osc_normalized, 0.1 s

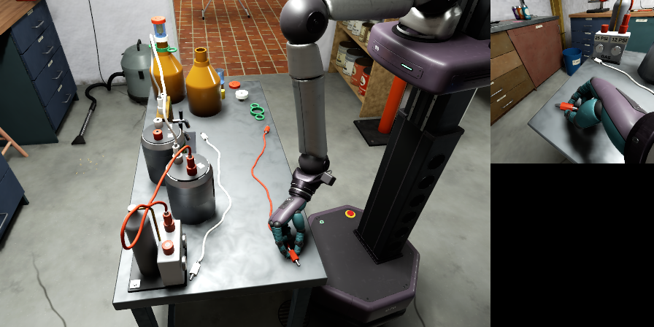R 486 245 16, 2 65 -76, 100 4 6, 3, tips 16 34 123, 17 60 125, 6 44 64, -10 41 57, -22 41 52. Base. Camera 754 671 726, -24 -72 -65, -95 32 0

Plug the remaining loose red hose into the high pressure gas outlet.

[0.013, -0.004, 0.029, -0.032, -0.106, 0.014, 1.00, -0.011, -0.050, 0.025, -0.013, 0.050, 0.031, 0.000, 0.001, -0.010, 0.000, 0.000, 0.000, -0.003, 0.008, -0.007, 0.000, 0.000, 0.000]
